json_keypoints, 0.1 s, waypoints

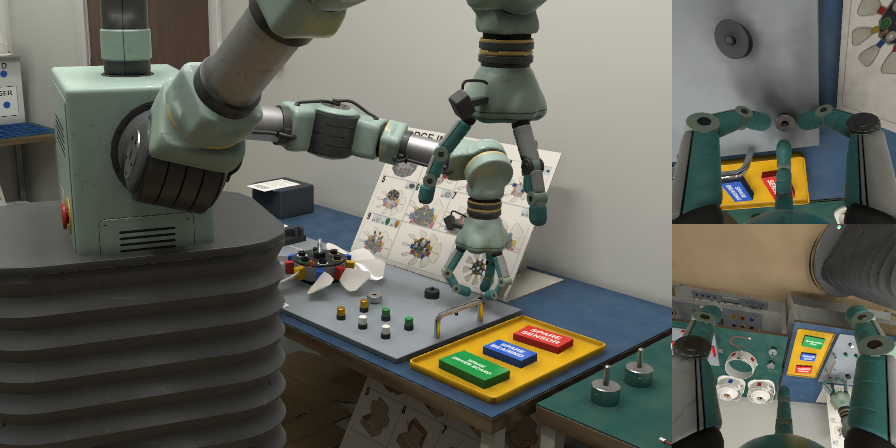R 389 -348 342, 0 0 -100, 0 100 0, 142, tips 0 -82 147, 71 41 147, -71 41 147. L 638 99 33, 0 0 -100, 75 66 0, 32, tips 0 24 133, 21 -12 132, -21 -12 132. Base. Camera -135 -1200 584, 34 90 -27, 93 -36 0
{"right": {"points": [389.2, -348.4, 462.1, 389.1, -429.1, 341.9, 389.2, -267.0, 342.4], "thumb": [0.0, -81.8, 146.7], "index": [70.7, 40.8, 146.7], "middle": [-70.7, 40.8, 146.7]}, "left": {"points": [638.0, 99.1, 153.0, 657.7, 116.1, 33.0, 618.4, 81.5, 33.1], "thumb": [0.0, 24.4, 132.5], "index": [20.7, -12.4, 132.3], "middle": [-20.7, -12.0, 132.2]}, "base": [0.0, 0.0, 0.000]}

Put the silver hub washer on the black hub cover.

{"right": {"points": [389.2, -348.2, 462.1, 389.3, -429.0, 341.9, 389.3, -266.9, 342.3]}, "left": {"points": [638.6, 99.2, 144.4, 658.6, 116.3, 24.5, 619.1, 81.6, 24.4], "thumb": [0.0, 24.1, 132.0], "index": [21.0, -12.7, 132.4], "middle": [-20.9, -12.3, 132.3]}, "base": [-0.2, 0.4, 0.000]}
